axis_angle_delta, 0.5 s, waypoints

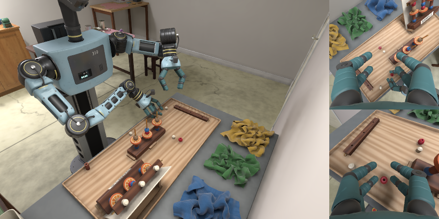R 419 157 59, 63 36 -68, 49 -87 0, 28, tips 19 -23 131, 19 21 130, -19 22 131, -19 -21 131. L 512 141 271, 39 -34 -86, -65 -76 0, 50, tips 19 33 131, 19 -33 131, -19 -34 131, -19 34 131. Base. Camera 910 -486 736, -45 64 -63, 81 59 2

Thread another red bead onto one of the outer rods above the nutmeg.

right position: 0.0 0.0 -2.7; rotation: 0.18 -0.18 0.97 0.1; gripper: 3.0; thumb: 0.0 0.0 0.1; index: 0.0 0.2 0.1; middle: 0.0 0.1 0.1; ring: 0.0 -0.2 0.1
left rotation: 0.99 0.12 -0.05 0.1; gripper: 5.0; thumb: 0.0 0.0 0.0; index: 0.0 0.0 0.0; middle: 0.0 0.0 0.0; ring: 0.0 0.0 0.0
base: 0.0 0.0 0.0
